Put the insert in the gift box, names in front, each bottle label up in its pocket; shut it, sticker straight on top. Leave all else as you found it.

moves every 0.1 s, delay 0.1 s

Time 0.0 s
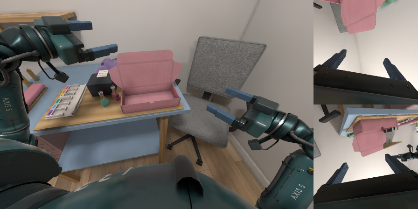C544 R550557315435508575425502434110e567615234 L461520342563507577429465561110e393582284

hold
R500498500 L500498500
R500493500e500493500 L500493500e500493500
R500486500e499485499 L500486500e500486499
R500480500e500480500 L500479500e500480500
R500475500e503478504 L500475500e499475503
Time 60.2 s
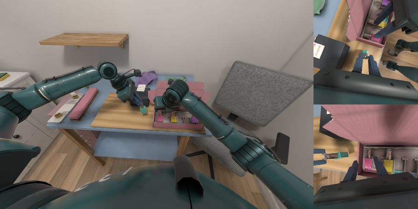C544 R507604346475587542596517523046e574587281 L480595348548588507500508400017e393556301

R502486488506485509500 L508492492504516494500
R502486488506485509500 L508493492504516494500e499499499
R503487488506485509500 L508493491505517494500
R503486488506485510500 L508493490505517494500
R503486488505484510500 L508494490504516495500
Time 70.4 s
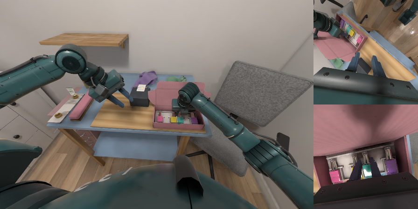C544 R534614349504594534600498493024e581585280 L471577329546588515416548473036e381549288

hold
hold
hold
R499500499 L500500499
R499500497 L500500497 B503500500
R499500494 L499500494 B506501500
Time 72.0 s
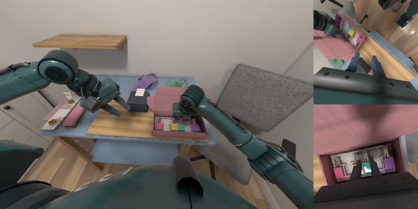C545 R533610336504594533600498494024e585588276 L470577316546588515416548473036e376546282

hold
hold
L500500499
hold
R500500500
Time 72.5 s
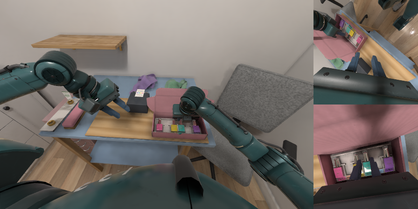C544 R533610335504594533600498493024e585588275 L470577315546588515416548473036e376546281

hold
hold
Re504495502
Re513484507
Re519473512
Re520468513
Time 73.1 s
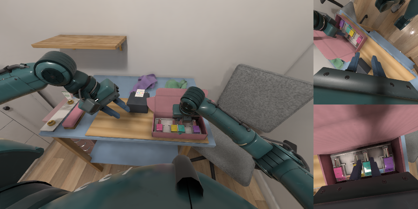C544 R533610334504594533600498493024e587585277 L470577315546588515416548473036e376546281

Re518466512
R500500501e515465511
R501500501e513463511
R501500500500500500500e510464510
Re508463509
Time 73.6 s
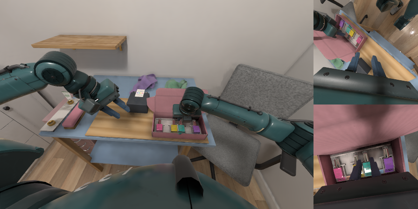C544 R533610335504594533600498493024e596567283 L470577315546588515416548473036e376546281

Re504462509
R501500501e502460508
Re500459507
Re495460507
R500498499501499500522e493463505 L500500502500500500504e500498500
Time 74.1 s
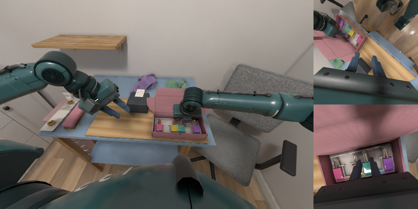C544 R533610335504594533600498493024e598546288 L470577315546588515416548473036e376546281

R496495498504497499500e495475503 L502502512500501502500e507507512
R492492495508496499500e495488502 L504503524500502504500
R487489494512494498500 L506505537499504505500
R484485492514493498500 L507505545499504506500
R483484491515492497500 L507505549499504507500
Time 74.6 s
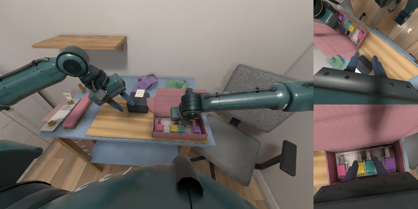C544 R528606332504588547600496500046e595534290 L472579327541590512413543477040e382550289

R483484491516492497500 L506504550499505508500
R482484490517492498500 L504503551499505508500
R482483490516491498500 L503502550500504507500
R482483490516491497500e484494507 L508503549500505508500
R481483490516492497500e481494508 L515504545500505509500
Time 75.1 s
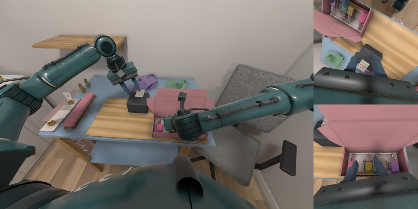C544 R519598327498571571598489513046e590533292 L475581354530595507406530484040e399553307

R481483490516492498500e480498507 L529508531500505509500
R482483489516492498500e479498507 L540512515500505508500e545494521
R482482488516492498500e477497507 L546513504500505508500
R481482488516492498500e476497507 L547514498500505507500
R481483488516492497500e475498507 L548515495500505507500
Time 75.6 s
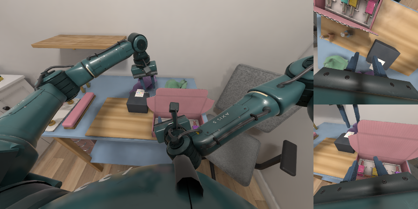C544 R509588321489547588595479523046e579530296 L494586365515599502401515494040e424550320

R481482488516492497500e472498505 L548514495500505507500
R483483488516492498500e474496504 L547513496500504507500
R483484489515492498500e475494503 L544513496499504506500
R486487490512494498500e476492502 L536510496499504505500
R490491493509496498500e478492500 L525508497500502503500
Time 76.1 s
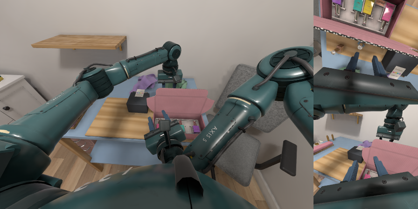C544 R499579315477521595590467529046e565528299 L518593362502600500400502502040e452548323

R494495496505498499500e487494500 L513504499501501501500
hold
L500500501500500500500
hold
hold
